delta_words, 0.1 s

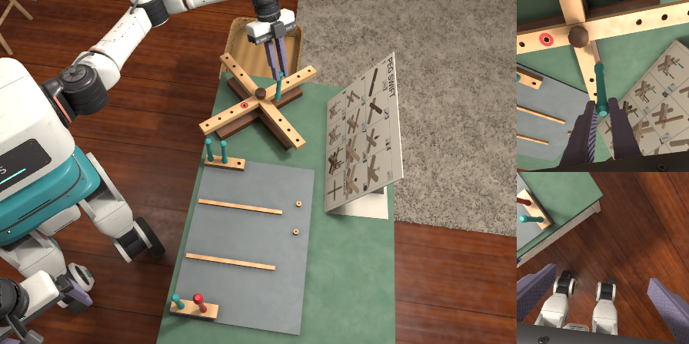R -371 844 124, 0 100 0, -78 0 -63, 128. L 85 933 824, 23 90 -37, 84 1 54, 17. Base. Camera 1172, 2 88 47, 100 -2 0

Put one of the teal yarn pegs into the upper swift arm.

R right 0 L right 26 up 2 away 39 ccw 9 close 17
